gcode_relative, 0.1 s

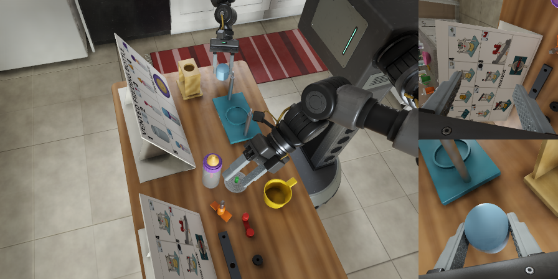R 406 -191 48, 25 66 -70, 94 -35 1, 51. L 590 350 280, 75 13 -64, -65 9 -75, 70. Camera 791 629 983, -21 -49 -85, -94 33 4

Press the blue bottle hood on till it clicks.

T1 G91 G1 X8.6 Y5.9 Z20.8 A0.0 B0.0 C-0.8 S41.5
